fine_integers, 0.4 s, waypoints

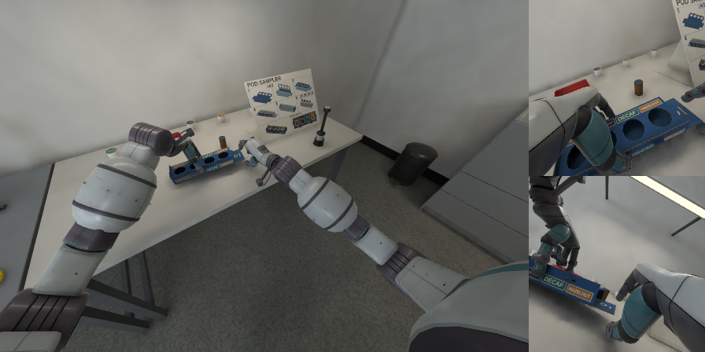R 831 -191 47, 69 24 -68, 68 11 73, 30, tips 21 23 153, 22 93 155, 9 54 93. L 854 -2 49, -4 -35 -94, -100 2 4, 53, tips 22 -8 153, 21 -107 154, 9 -55 80. Base. Head -23 45. Camera 226 -32 538, 65 -27 -71, -39 -92 0
83097,-19092,4742,15967,19879,9433,3046,2122,2288,15347,2151,9321,15457,866,5425,9312,85356,-186,4892,20034,-20198,3194,5309,2154,-759,15328,2099,-10691,15445,871,-5526,7965,0,0,0,-3988,7898

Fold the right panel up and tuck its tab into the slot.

84412,-17110,6643,15864,22198,8161,2332,2143,2820,15295,2202,8861,15408,818,5423,9296,85394,-112,4541,20174,-20328,3045,3791,2329,-4031,15017,2432,-7421,15056,872,-5529,7953,10,9,-1,-3988,7898
